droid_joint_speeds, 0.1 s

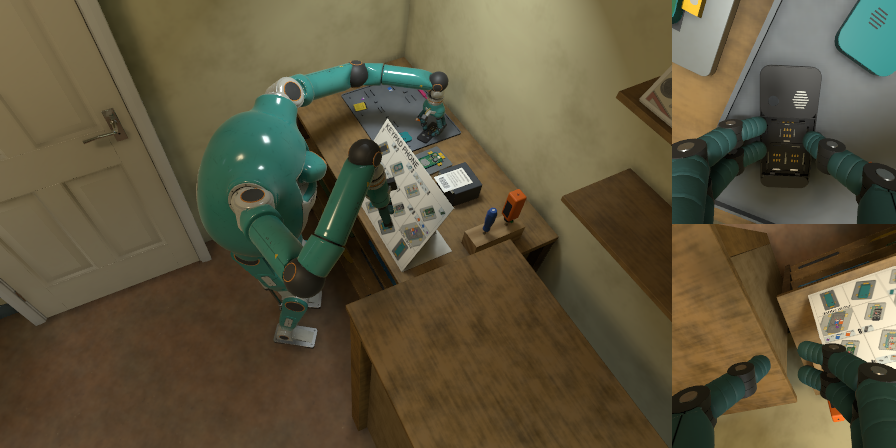R joints 102 79 -41 111 109 -113 -42, 391 -256 1235, 26 2 -97, -23 97 -4, 22, tips 0 -20 145, 12 19 146, -12 19 147. L joints 59 61 -40 59 -107 88 152, 542 474 846, 0 0 -100, -84 54 0, 30, tips 0 25 146, 12 -22 147, -12 -22 147. Torso joints 475. Base. Camera 379 -1019 2275, -9 57 -82, 99 11 -3

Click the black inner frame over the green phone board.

[0.00, 0.00, 0.00, 0.00, 0.00, 0.00, 0.00, 0.82, 0.000, 0.000, 0.000, 0.000, 0.000, 0.000, 0.000, 0.000, 0.000, 0.03, 0.01, 0.00, 0.02, 0.01, 0.04, 0.01, 0.88, 0.000, 0.000, 0.000, 0.000, 0.000, 0.000, 0.000, 0.000, 0.000, 0.000, 0.000, 0.000, 0.00]
